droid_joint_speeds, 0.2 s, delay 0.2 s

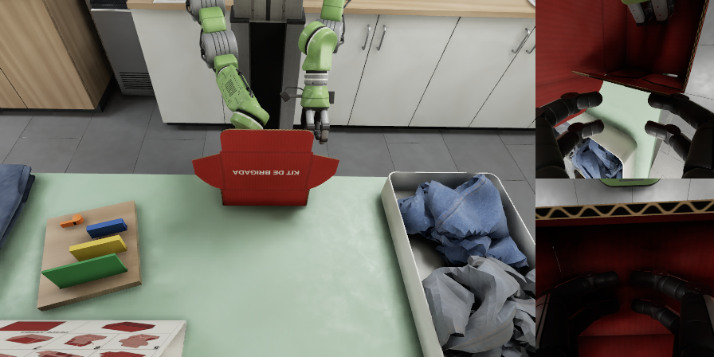R joints -18 4 50 41 38 -116 -33, 534 -50 800, 1 0 -100, 1 100 0, 11, tips 19 -14 130, 18 13 130, -18 14 131, -18 -14 131. L joints -16 -34 67 89 25 -108 48, 512 118 954, 56 1 -83, -83 -1 -56, 47, tips 19 32 130, 18 -32 130, -18 -32 131, -18 32 131. Torso joints 712. Base. Camera 1146 -26 1590, -62 3 -78, 1 100 3

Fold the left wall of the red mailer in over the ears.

[0.00, 0.00, 0.00, 0.00, 0.00, 0.00, 0.00, 0.80, 0.000, 0.000, 0.000, 0.000, 0.000, 0.000, 0.000, 0.000, 0.000, 0.000, 0.000, 0.000, -0.19, 0.13, -0.21, -0.22, -0.19, 0.25, 0.12, 0.62, 0.000, 0.000, 0.000, 0.000, 0.000, 0.000, 0.000, 0.000, 0.000, 0.000, 0.000, 0.000, 0.000, 0.000, 0.000, 0.00]
